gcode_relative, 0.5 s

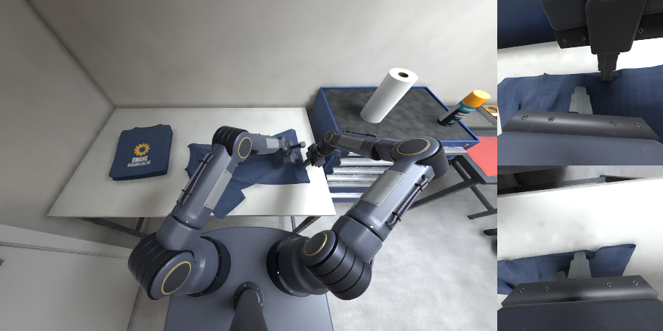R 526 -301 837, 0 34 -94, -100 0 0, 0. L 572 -257 844, 25 -58 -78, -95 0 -31, 0. Base. Head 0 57. Camera 44 -3 1588, 54 0 -84, 0 -100 0

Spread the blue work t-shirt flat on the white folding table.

T1 G91 G1 X-0.3 Y0.7 Z-4.0
T2 G91 G1 X1.3 Y-0.1 Z-3.6
